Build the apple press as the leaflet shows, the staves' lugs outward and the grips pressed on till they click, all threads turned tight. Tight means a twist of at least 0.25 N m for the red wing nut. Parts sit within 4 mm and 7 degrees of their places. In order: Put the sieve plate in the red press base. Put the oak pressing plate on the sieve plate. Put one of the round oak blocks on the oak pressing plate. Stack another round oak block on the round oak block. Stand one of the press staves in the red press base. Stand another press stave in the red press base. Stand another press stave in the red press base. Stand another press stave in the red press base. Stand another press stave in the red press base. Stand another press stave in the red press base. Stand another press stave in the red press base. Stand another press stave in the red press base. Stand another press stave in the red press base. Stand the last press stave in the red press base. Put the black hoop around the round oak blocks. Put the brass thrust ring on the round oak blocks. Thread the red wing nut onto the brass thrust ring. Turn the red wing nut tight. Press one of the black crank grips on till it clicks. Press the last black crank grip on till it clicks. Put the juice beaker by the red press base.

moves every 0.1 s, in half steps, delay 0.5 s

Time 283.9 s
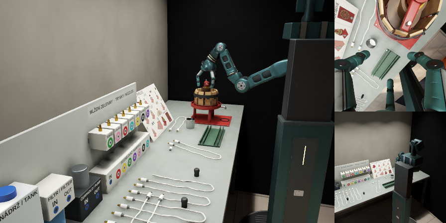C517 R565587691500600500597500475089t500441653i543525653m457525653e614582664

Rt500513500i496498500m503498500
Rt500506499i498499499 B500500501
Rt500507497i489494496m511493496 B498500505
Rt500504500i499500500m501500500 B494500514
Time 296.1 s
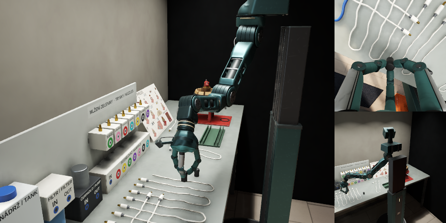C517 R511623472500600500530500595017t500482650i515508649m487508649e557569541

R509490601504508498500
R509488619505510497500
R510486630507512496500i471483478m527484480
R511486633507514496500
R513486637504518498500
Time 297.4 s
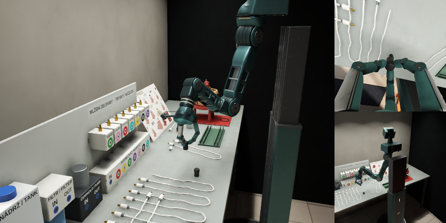C517 R517615533502600502556497583017t500482650i515508649m487508649e574591576

R520480640501556497500
R519478639503560496500
R520478638503564496500
R523478639505566497500
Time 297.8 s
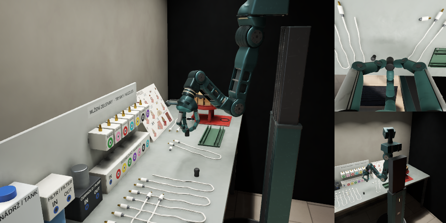C517 R521611561503600500577498563017t500482650i515508649m487508649e583594586

R525478638505564497500
R528476638506560499500
R528474638507556501500
R532472638508554503500
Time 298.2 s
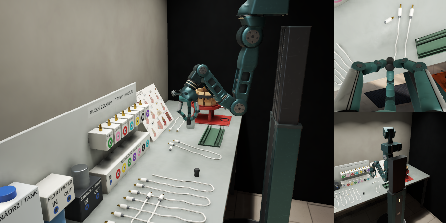C517 R526606593504600497598496521017t500482650i515508649m487508649e587595590

R534470638506552504500
R537468636505548506500
R539466635505542506500
R541464634504538507500
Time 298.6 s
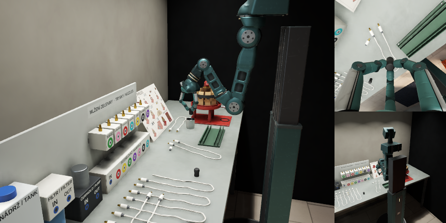C517 R531602617504600498599496485017t500482650i515508649m487508649e584594595

R543462633504534507500
R545460632503528505500
R545458629502522504500
R548456626501516502500
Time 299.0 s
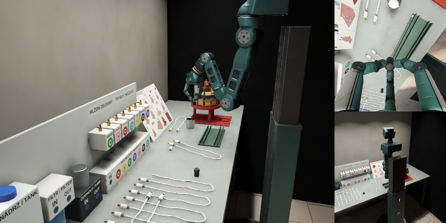C517 R539596644499600500588501453017t500482650i515508649m487508649e580592607

R549456623500512500500
R551454622499508498500
R551454618500506496500
R551456613500506496500
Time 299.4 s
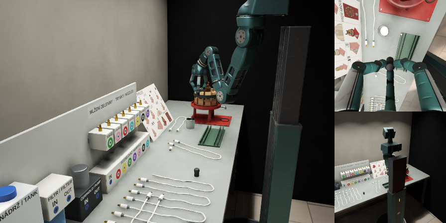C517 R548588671495600501576504436017t500482650i515508649m487508649e579586625

R548462604500508496500
R541470589502510495500
R530484568502508495500
R515500535
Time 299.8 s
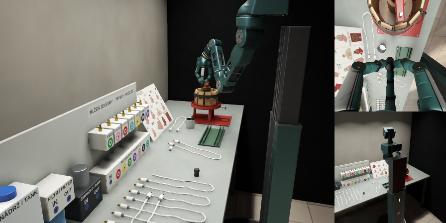C517 R558579696497600500572503431017t500482650i515508649m487508649e582574644

R505512511
R499516498
R499510498
R499504498
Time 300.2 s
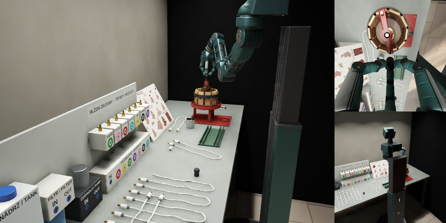C517 R567572715500600499568500427017t500482650i515508649m487508649e586562656

hold
hold
R496506496501500502500
R493514490502500504500
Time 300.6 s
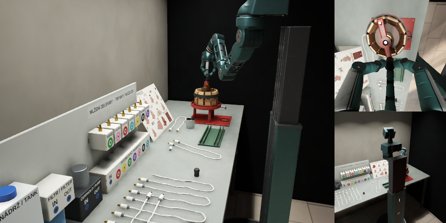C517 R568575716500600500568500426017t500482650i515508649m487508649e586563656

R494514492
R498512496
R500510500
R500512500
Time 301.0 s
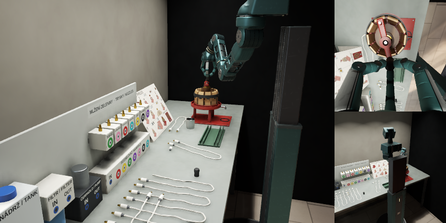C517 R567575716500600500568500426017t500482650i515508649m487508649e586563655

R500512500
R500514500
R500510500
hold
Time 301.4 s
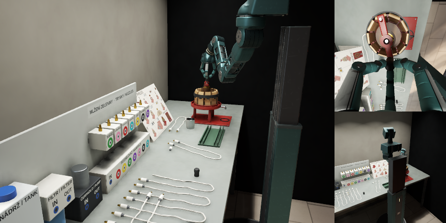C517 R567578715499600501568502426017t500482650i515508649m487508649e586566653

hold
R500508500
R500516500
R500522500
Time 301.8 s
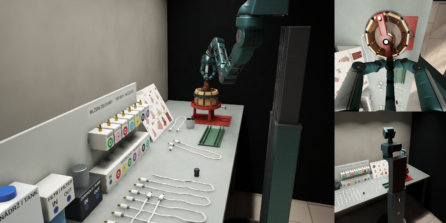C517 R567581715499600501568501426017t500482650i515508649m487508649e586567652

R500524500
R500530500
R501536502i472484478m528484478
hold
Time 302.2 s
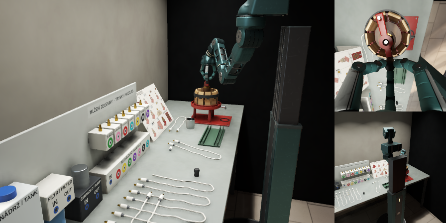C517 R567582715499600501568502426017t500482650i515508649m487508649e586567652

hold
R499534503
hold
R499530503
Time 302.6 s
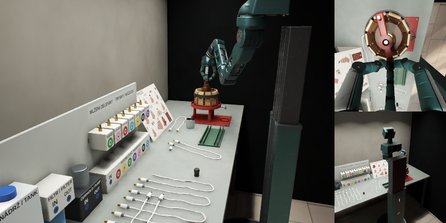C517 R567582715498600503568504426017t500481650i515508649m487508648e587568651

R499518503
R498506501
R498498501
R498494501
R500494500
R500494500
